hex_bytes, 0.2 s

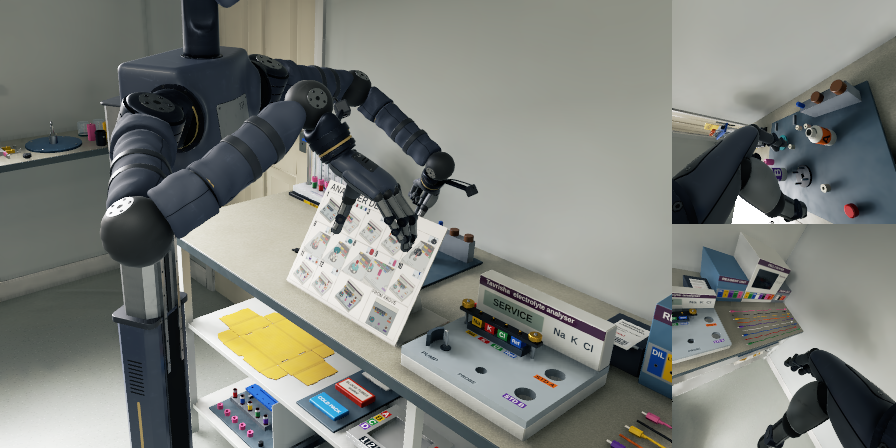R 70 435 1007, 0 100 0, 94 0 -34, 96, tips 15 -12 123, 21 106 124, 4 106 125, -13 107 122, -28 104 102. L 250 728 1806, -36 93 10, -27 0 -96, 82, tips 15 2 124, 23 -95 127, 6 -95 125, -10 -40 66, -21 -39 60. Base. Camera 894, 1 39 92, 100 -3 0

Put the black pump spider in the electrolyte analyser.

80080080080080080000080080080080080080080080080080080080080080080078E7A88D77418B25BA6FA80A6A48017F886E8288018A97F38008007D28098007D6800800800
